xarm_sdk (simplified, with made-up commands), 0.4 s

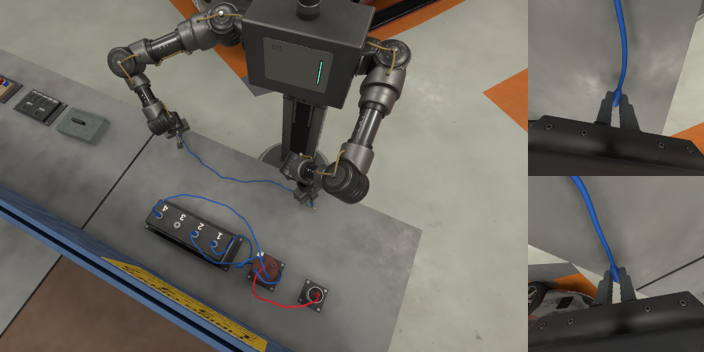R 258 -521 35, -26 -32 -91, 77 -63 0, 13. L 381 175 38, 17 28 -94, -87 50 0, 13. Base. Camera 799 177 1191, -37 -18 -91, -36 93 -4
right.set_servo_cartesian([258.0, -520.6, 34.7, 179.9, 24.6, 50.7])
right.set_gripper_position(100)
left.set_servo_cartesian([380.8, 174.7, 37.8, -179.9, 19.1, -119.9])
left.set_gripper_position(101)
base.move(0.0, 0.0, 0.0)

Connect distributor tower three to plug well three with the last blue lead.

right.set_servo_cartesian([315.1, -481.8, 102.4, 179.8, 10.7, 44.7])
right.set_gripper_position(0)
left.set_servo_cartesian([412.0, 167.2, 106.8, -179.9, 3.5, -104.9])
left.set_gripper_position(0)
base.move(0.1, 0.0, 0.0)
